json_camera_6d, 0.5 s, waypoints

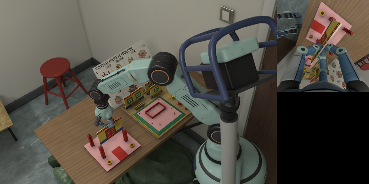R -153 170 1500, 11 72 69, -66 -46 59, 0, tips 0 -10 146, 5 4 145, -5 4 145. Base. Camera 1376, -10 -71 -69
{"arm": {"position": [-0.153, 0.170, 1.500], "rotation": [-0.741, 0.522, -0.422, -0.662, -0.464, 0.589], "gripper": 0.000, "thumb": [0.000, -0.010, 0.146], "index": [0.005, 0.004, 0.145], "middle": [-0.005, 0.004, 0.145]}, "base": [0.000, 0.000, 0.000]}

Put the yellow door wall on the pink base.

{"arm": {"position": [-0.152, 0.175, 1.509], "rotation": [-0.742, 0.518, -0.425, -0.662, -0.464, 0.589], "gripper": 0.032, "thumb": [0.000, 0.016, 0.129], "index": [-0.024, -0.014, 0.117], "middle": [0.024, -0.015, 0.117]}, "base": [0.000, 0.000, 0.000]}
